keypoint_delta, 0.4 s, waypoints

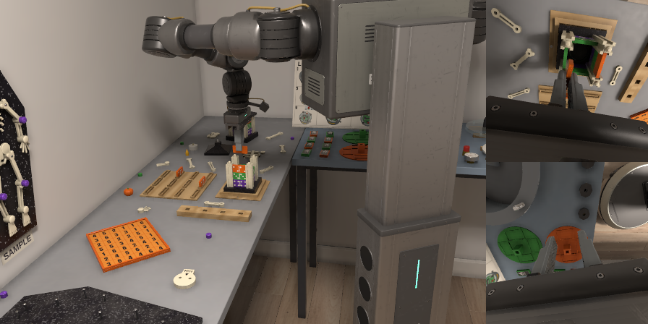R 552 466 1662, -1 100 0, -4 0 -100, 34. L -35 513 1436, -1 100 0, -35 0 -94, 5. Base. Camera 655, -2 37 93, 100 5 0

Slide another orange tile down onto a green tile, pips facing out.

R500500499 L512500501505501505498501497 B500500500
